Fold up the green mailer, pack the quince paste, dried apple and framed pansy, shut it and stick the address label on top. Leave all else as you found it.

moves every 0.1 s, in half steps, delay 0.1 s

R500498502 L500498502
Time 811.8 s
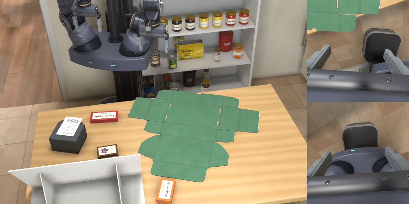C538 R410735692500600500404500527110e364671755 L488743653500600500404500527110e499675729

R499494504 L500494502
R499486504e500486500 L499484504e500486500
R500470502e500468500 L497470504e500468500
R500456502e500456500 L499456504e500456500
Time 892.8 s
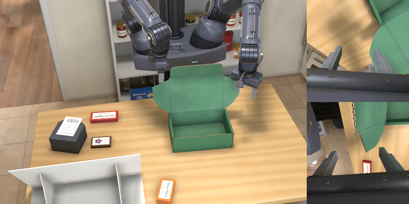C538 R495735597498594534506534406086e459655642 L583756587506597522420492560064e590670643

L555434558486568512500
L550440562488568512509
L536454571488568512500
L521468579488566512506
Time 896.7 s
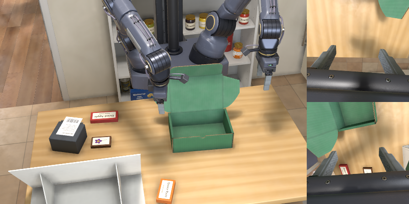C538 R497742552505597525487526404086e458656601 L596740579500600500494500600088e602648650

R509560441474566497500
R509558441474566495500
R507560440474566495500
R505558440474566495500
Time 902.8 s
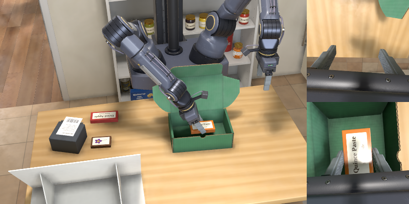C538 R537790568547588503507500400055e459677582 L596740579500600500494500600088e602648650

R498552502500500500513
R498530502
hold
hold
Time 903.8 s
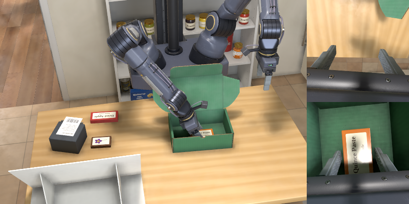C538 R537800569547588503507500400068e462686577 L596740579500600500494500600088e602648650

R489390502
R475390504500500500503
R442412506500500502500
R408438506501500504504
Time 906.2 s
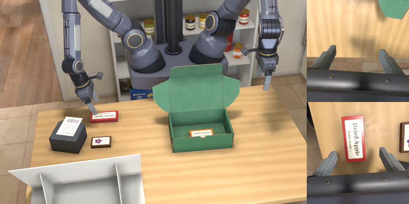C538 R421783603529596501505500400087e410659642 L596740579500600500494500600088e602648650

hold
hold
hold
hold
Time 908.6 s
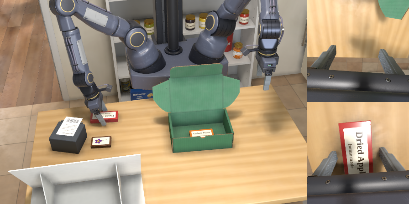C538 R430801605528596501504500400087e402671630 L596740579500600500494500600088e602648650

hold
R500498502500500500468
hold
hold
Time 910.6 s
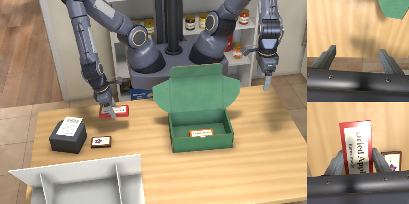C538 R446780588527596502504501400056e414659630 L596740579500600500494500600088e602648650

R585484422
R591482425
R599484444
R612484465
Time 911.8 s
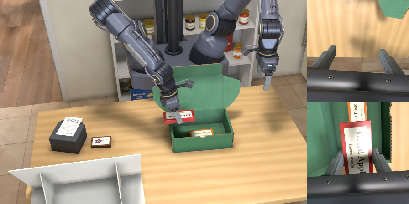C538 R516772568527596502506500400056e447663596 L596740579500600500494500600088e602648650

R601524504
R577560501
R542582501
R510586502
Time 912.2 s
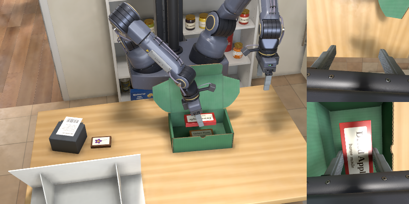C538 R536780569527596502506501400056e465668588 L596740579500600500494500600088e602648650

R496574501
R496556501498498498514
R498530502
R498510502500500500500
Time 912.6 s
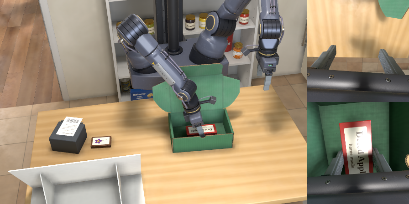C538 R536795569528596502507500400056e472677582 L596740579500600500494500600088e602648651

hold
hold
hold
hold
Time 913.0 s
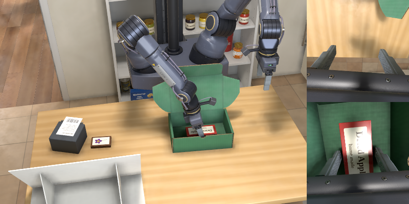C538 R536795569527596502507500400070e473678582 L596740579500600500494500600088e602648650

hold
hold
R498498502
hold
R498498502
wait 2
R498462502
R496424501
R480404500
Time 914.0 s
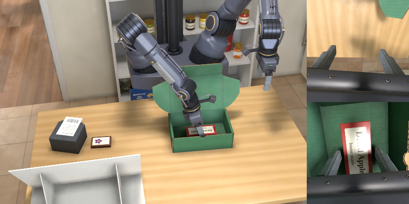C538 R536790569528596502507500400070e471676583 L596740579500600500494500600088e602648650

R457408501500500502503
R425434499499500506500
R399468498501500508505
R385494498501502508500
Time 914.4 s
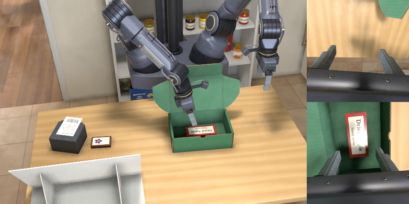C538 R524774568525597501507499400075e459664592 L596740579500600500494500600088e602648650

R383508497501502508500
R383512497500500510500
R383512495500500510504
R383510497500500510500
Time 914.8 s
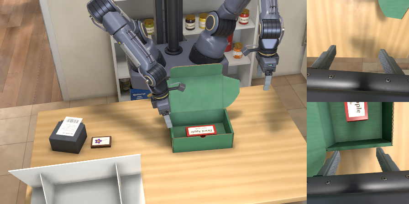C538 R499775567519598501506500400079e445661598 L596740579500600500494500600088e602648650

R383510497499500508500
R385510498499502508500
R381510497500502510505e452502528
R387510496500500510500
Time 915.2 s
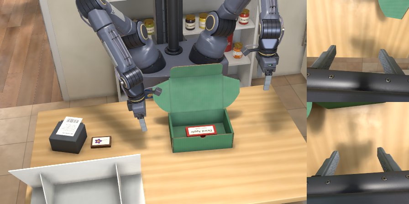C538 R474777567513599501505500400084e434660605 L596740579500600500494500600088e602648650

R385510496498500510500
R383510497498500510500
R387510496499502508503
R389510497501502508500
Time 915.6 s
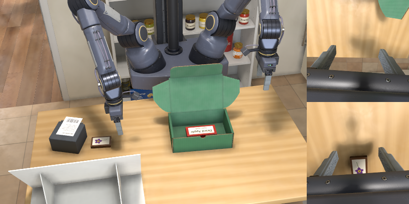C538 R449780565506600500505500400087e426661611 L596740579500600500494500600088e602648650

R399508498501500508500
R413506499499500508500
R433504500499500506500
R463502502
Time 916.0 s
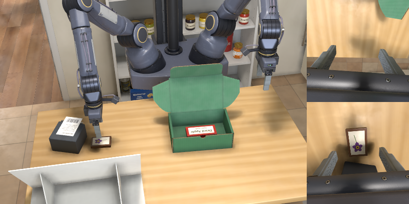C538 R428782565501600500505500400087e420662614 L596740579500600500494500600088e602648650

R488500500
hold
hold
hold
hold
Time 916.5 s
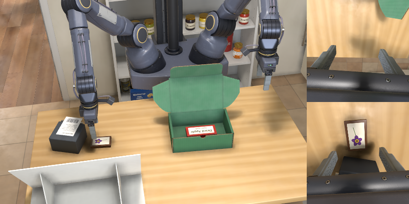C538 R425782564501600500505500400087e419663614 L596740579500600500494500600088e602648650

R502498502
R504498503
hold
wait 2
R509526504500502500500
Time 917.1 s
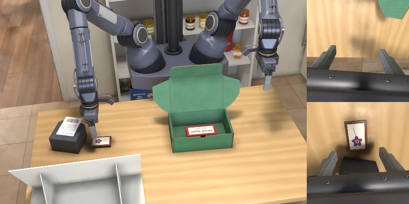C538 R426782565500600500505500400087e419663614 L596740579500600500494500600088e602648650

R520552503
R520566503
R514564502
R508558503
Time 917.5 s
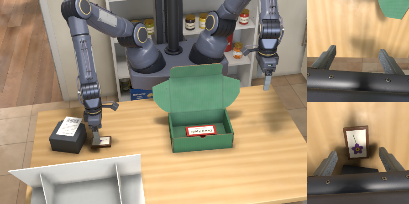C538 R429791565500600500504500400087e419668608 L596740579500600500494500600088e602648650

R504544501
R500524502
R500508502
hold
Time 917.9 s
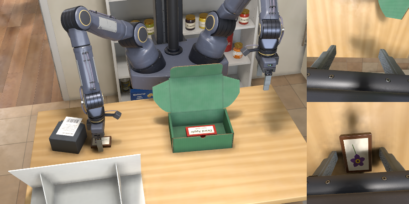C538 R430801565501600500504500400087e418674602 L596740579500600500494500600088e602648650

hold
R502498502500500500460
R502498502500500500460
R500498502500500500460
R500498502500500502466
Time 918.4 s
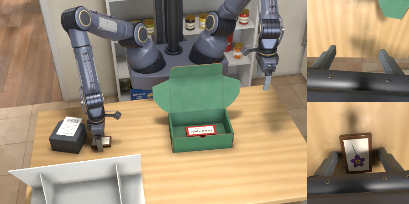C538 R430801565500600500504500400077e419674602 L596740579500600500494500600088e602648650

hold
hold
R500492502
R500464502
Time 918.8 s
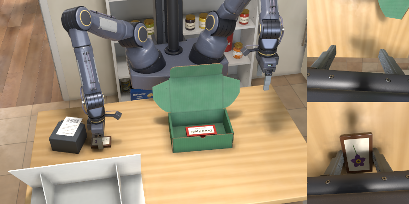C538 R430801565500600500504500400057e419674602 L596740579500600500494500600088e602648650

R502432502
R502416502
R500422502
R500454502500500498500
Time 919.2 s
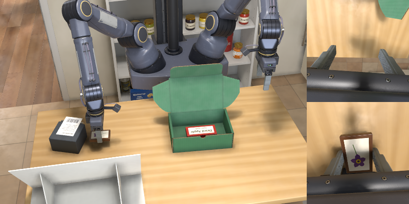C538 R430790565499600500504500400057e420666609 L596740579500600500494500600088e602648650

R502486502
hold
hold
R536492502
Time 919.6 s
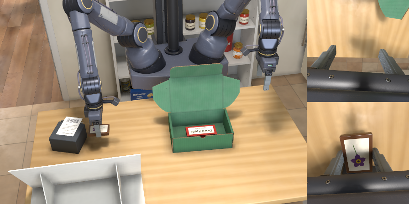C538 R430784565500600500504500400057e420663612 L596740579500600500494500600088e602648650

R573484503
R597478503
R609478505
R613478504500498500500e538492480
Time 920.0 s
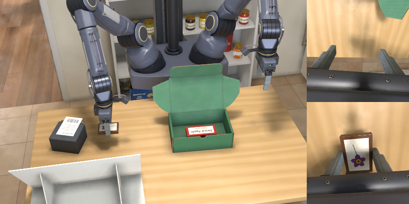C538 R443781565500600500504500400057e426661611 L596740579500600500494500600088e602648650

R613480504
R613482506
R613484506
R615486506
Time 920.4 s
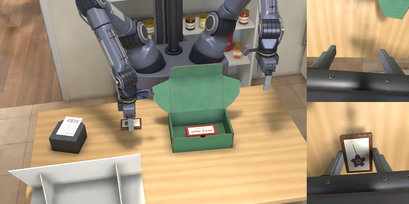C538 R466777566500600500505500400057e435659606 L596740579500600500494500600088e602648650

R610488507
R612488508500498498500
R614488508
R613488506
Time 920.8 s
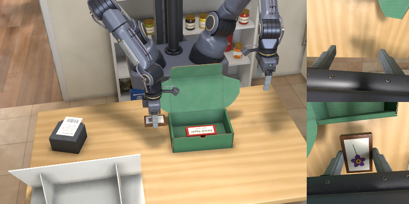C538 R491775567500600500505500400057e447660599 L596740579500600500494500600088e602648650

R611488505
R612488508
R608492507498498500500
R604510506
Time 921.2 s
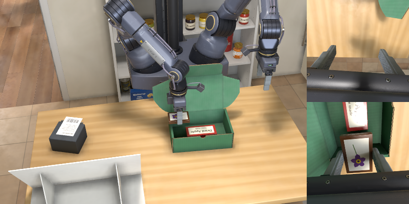C538 R515773568500600501506501400057e462662594 L596740579500600500494500600088e602648650

R588532506
R558558504
R520572502
R502570500
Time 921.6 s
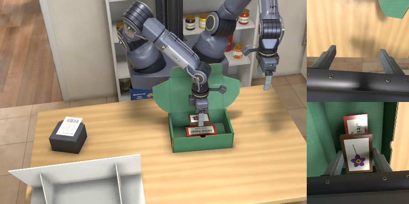C538 R534779569499600500506500400057e478669589 L596740579500600500494500600088e602648650

R498550502500500498513
R496526501
R496508501
hold
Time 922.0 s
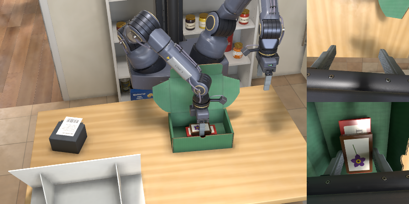C538 R535791569500600500506500400059e483675585 L596740579500600500494500600088e602648651

hold
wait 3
R496500501
hold
hold
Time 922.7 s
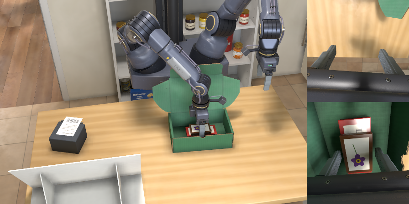C538 R534791569500600500506500400070e483675585 L596740579500600500494500600088e602648651

hold
R498460502 L492500511503470505497
R495420503500502500500 L484500522509438508500
R484404507500512498500e452450528 L481500527510426510500
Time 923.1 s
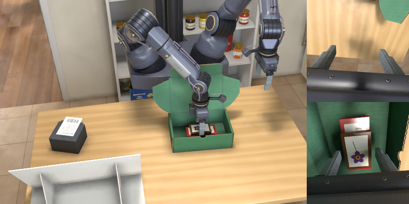C538 R534786568500600500506500400070e481674586 L595740580497600502479498598087e601648651

R474410510503524496500 L481500527510424510495
R467426512507544495500 L482502523510426512500
R467442514511562494500 L482502521510428512500
R463452516512572492500 L484500524510426510500
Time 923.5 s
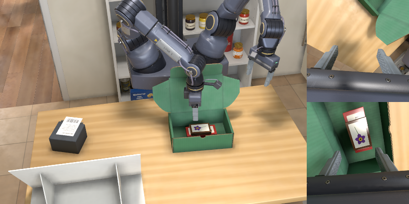C538 R529768571504600503482503402070e471663593 L591741586487599505431487571080e600647652

R458456517512572490497 L482500523508426510495
R454456518512572490500 L482500523508426510500
R454456516512572492500 L482500521510426510500
R454454516512572492500 L484500522510424510500
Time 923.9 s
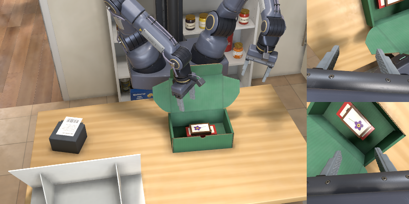C538 R520758574513599507434514426067e460655602 L588741590478597502405478523075e599645657

R454456516512570492500 L484500520510428510496
R454456516510570492500 L484500520510428512500
R455456514510572492500 L484500520508426512497
R455456514512572490497 L486500522508426510500
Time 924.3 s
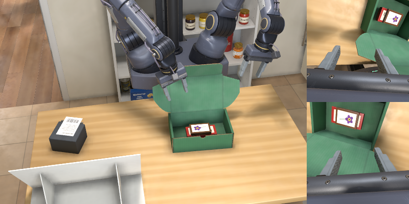C538 R511749577523597504407523471067e451647616 L585741594470595495410470469068e597644662

R455456514512570490500 L484500522510426510500
R454460516512570492500 L486500520510426510500
R456466519512570492500 L487500518510428510495
R460472521512570492500 L486502520508426512500
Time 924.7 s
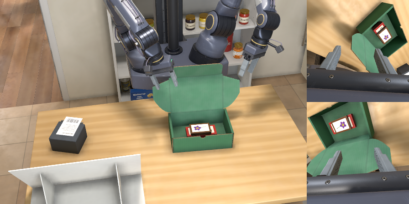C538 R501740580530595498408530525064e443643632 L582742598469594485443469424063e595643670

R461480524510572492500 L488502520508426512500
R462492530510572492500 L490500521510428510500
R463500534512572492500 L491500519510432510500
R469510539512570492500 L494500511505458505500
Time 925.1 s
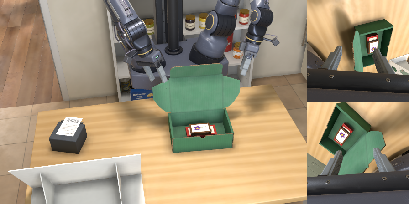C538 R493737585533594488436531570064e437642648 L579742602473593476493473404063e592642679

R470518543512572492497 L497500506502482502497
R472524544510570492500
R475524540510562492500
R485516526505538495500
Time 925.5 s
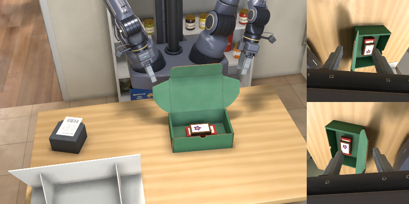C538 R486741594530593479483527595061e434643661 L579742603474593473507474404060e591642682

R494504511
R500500502
hold
hold
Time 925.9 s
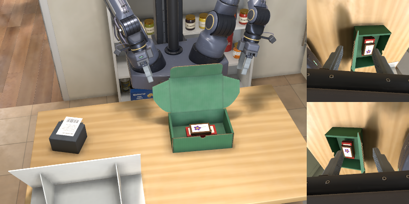C538 R485743596529593477494526596061e434644665 L579742603474593473507474404060e591642682

hold
R508526489499490504500 L492526488499512496500
R518554479499480506500 L482554476499520494500
R523564476499484504500 L481566472501514496500
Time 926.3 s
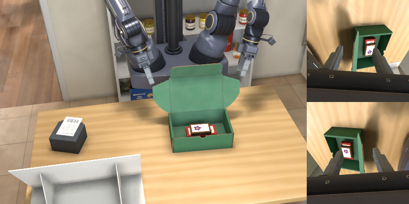C538 R486746595529593478488526596061e434643661 L578746602475593474501474404060e592642679

R519554483500494500460 L485556479498504500460
R511532496500500500460 L489532492498500500460
R502510500498500500460 L496510501500500500460
R499498504498500500500
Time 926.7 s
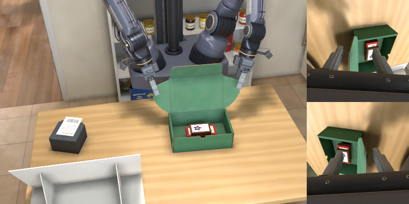C538 R490756592529594479484526595061e438642643 L575756597474593475497474404060e596643665

R500498502500500500460 L499498504500500500460
R500500500500500500460 L500498502500500500460
hold
hold
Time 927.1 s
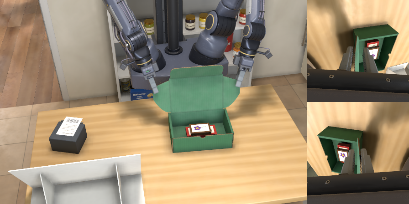C538 R490756592529593479483526595005e438642642 L575756598474593476496474404016e596643665

hold
hold
R500498502500498500500 L500500500500502498500
R501496492503484505500 L499498492505516495500
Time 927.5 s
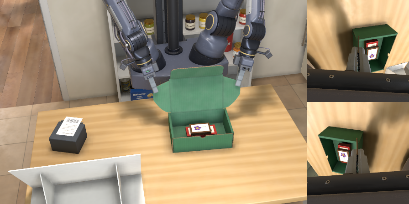C538 R490756592529593479484527595002e438642643 L575756597474593475497473404002e596643665

R504494478506464511500 L498494479508534491500
R510492465508446514500 L494494464510554488500
R516492458507434516500 L489492457511568484500
R522494457507424518500 L481494456511576484500
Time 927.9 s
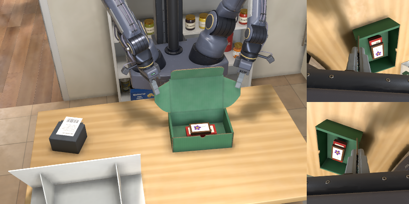C538 R491755586526596492454519587002e440643636 L574755592475596488467480408002e597645657

R530496459507420516500 L475496455511582486500
R535498466508420514500 L470498460510580488500
R538498470506420513500e528534420 L467500466508580489500
R536500478505424509500e531534428 L464502473508576491500
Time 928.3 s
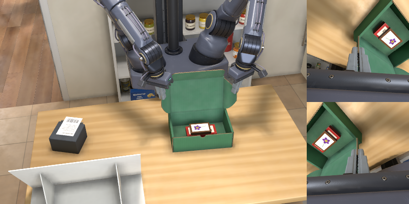C538 R498754578513598513411506546002e445648617 L569754583485598510419493442002e597650640

R535502484505428507500e535530439 L463502479507572493500e486528439
R532502489503440505500e533524453 L468502486505560495500e488524451
R527502495504452503500e527522462 L475504490505546497500
R518506493510468502500e521526461 L481506491510532500500
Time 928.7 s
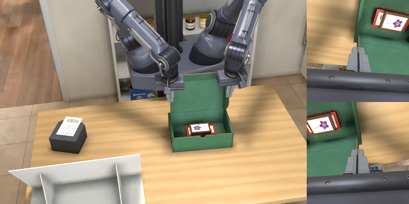C538 R505754574500598521400500498002e452655604 L562754578497598520401500488002e594655627

R510510492518480501500 L484512489520522502500
R497516491528490501500 L485516491528510503500
R491520496534496502500 L485522495534502502500
R484526501538500503500 L484526501538498503500
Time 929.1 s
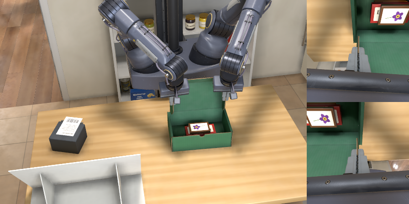C538 R506757572495593537401501484002e456662595 L559757576500593537400499503002e591662616

R483528505538502503500 L481530505538498503500
R480530509538502503500 L480532509538500503500
R482530511536500502500 L480532511536500502500
R484528511530500501500 L481530513530498501500
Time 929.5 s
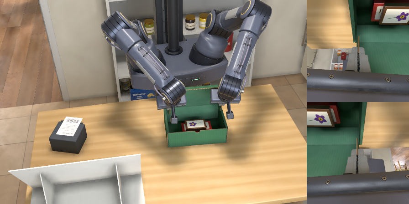C538 R502763573493578562401503485002e458674584 L556763576498578562400496502002e587676602

R486524512526500503500 L485526514526498501500
R490518510518500501500 L488520512518500501500
R495512507510500500500 L492512509510500500500
R497506506504500501500 L495508507504500501500
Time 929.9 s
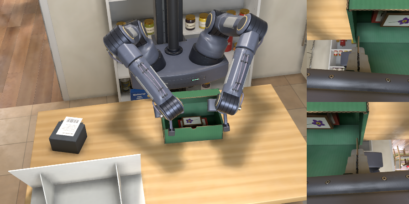C538 R500768574492565575401505485002e459684578 L553767578497565576400495501002e583687595

hold
hold
R500500502498500500520
hold
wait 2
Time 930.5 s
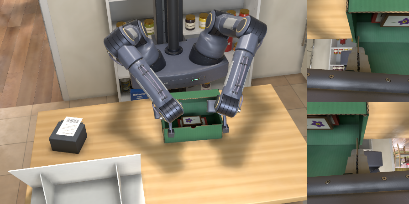C538 R499768575492564577401505486002e459686577 L553768578497564577400495501002e582689594

hold
hold
R500500498498500500500
R503508474490504500500
